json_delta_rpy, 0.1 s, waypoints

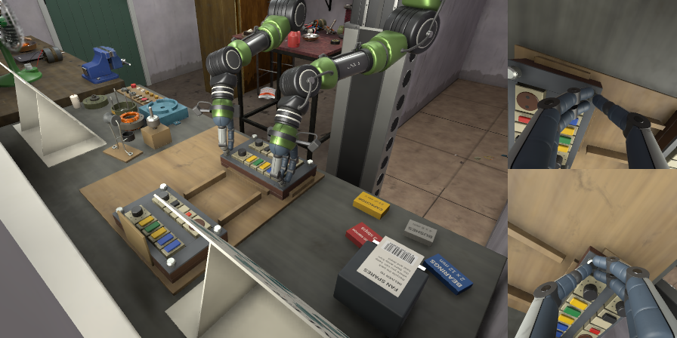R 559 -109 74, 0 -1 -100, -78 -63 1, 1, tips 0 -9 145, 12 9 146, -12 9 146. L 561 107 74, 0 -1 -100, 98 22 -1, 0, tips 0 9 145, 12 -7 146, -12 -10 146. Base. Camera 1056 500 558, -57 -57 -59, -69 72 -3

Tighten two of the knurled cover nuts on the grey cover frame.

{"right": {"position": {"x": -0.1, "y": 0.4, "z": 0.3}, "rotation": {"roll": 0.4, "pitch": 0.1, "yaw": 55.5}, "grip": 0.03, "thumb": {"thumb_x": 0.0, "thumb_y": -1.3, "thumb_z": 0.1}, "index": {"index_x": 0.0, "index_y": 1.1, "index_z": 0.1}, "middle": {"middle_x": 0.0, "middle_y": 1.5, "middle_z": 0.2}}, "left": {"position": {"x": -0.3, "y": 1.3, "z": 0.2}, "rotation": {"roll": 0.3, "pitch": -0.1, "yaw": 55.5}, "grip": 0.03, "thumb": {"thumb_x": 0.0, "thumb_y": 1.4, "thumb_z": 1.0}, "index": {"index_x": 0.0, "index_y": -3.0, "index_z": 1.0}, "middle": {"middle_x": 0.0, "middle_y": -1.0, "middle_z": 0.0}}, "base": {"forward": -0.1, "left": 0.1, "turn_left": 0.0}}
